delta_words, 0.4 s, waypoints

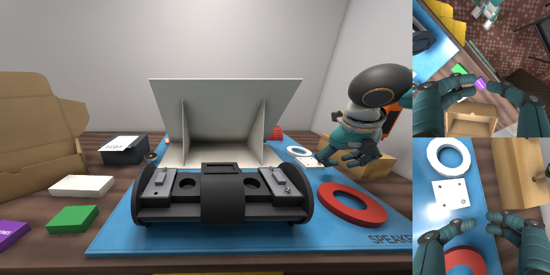R 376 221 334, 34 89 32, 94 -30 -17, 14, tips 0 -16 130, 12 15 131, -12 15 130. L -286 77 91, 0 100 1, -66 1 -75, 15, tips 0 17 129, 12 -15 131, -12 -15 131. Base. Head -9 23. Camera 1074, 0 39 92, 100 0 0

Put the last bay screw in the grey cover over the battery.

R left 2 near 1 tipaway 6 cw 32 tipleft 14 open 1t500500500i500499500m500500500 L right 0 tipaway 0 open 1t500500500i500500500m500500500 B500500500
